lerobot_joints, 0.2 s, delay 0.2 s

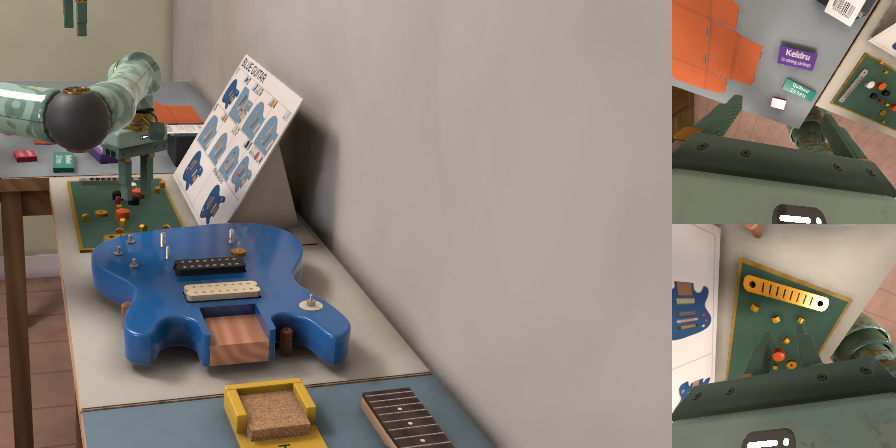R joints 103 54 -88 117 -126 112 95, 462 -236 82, 0 0 -100, -93 -37 0, 33. L joints 147 53 -111 94 164 -130 86, 490 320 292, 0 0 -100, 0 -100 0, 110. Torso joints 231. Base. Camera -8 -1820 627, 46 82 -34, 88 -47 7
{"right_j1.pos": 102.5, "right_j2.pos": 54.4, "right_j3.pos": -88.2, "right_j4.pos": 117.4, "right_j5.pos": -126.0, "right_j6.pos": 111.7, "right_j7.pos": 94.7, "right_grip.pos": 30, "left_j1.pos": 146.8, "left_j2.pos": 52.9, "left_j3.pos": -111.0, "left_j4.pos": 93.6, "left_j5.pos": 163.7, "left_j6.pos": -130.1, "left_j7.pos": 86.2, "left_grip.pos": 100, "t1.pos": 231.4, "forward.pos": 0.0, "left.pos": 0.0, "turn_left.pos": 0.0}

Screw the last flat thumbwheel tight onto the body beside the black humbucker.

{"right_j1.pos": 101.7, "right_j2.pos": 40.0, "right_j3.pos": -91.4, "right_j4.pos": 120.5, "right_j5.pos": -125.5, "right_j6.pos": 106.7, "right_j7.pos": 75.2, "right_grip.pos": 30, "left_j1.pos": 146.8, "left_j2.pos": 52.8, "left_j3.pos": -111.0, "left_j4.pos": 93.7, "left_j5.pos": 163.7, "left_j6.pos": -130.1, "left_j7.pos": 86.3, "left_grip.pos": 100, "t1.pos": 231.5, "forward.pos": 0.0, "left.pos": -0.1, "turn_left.pos": 0.0}
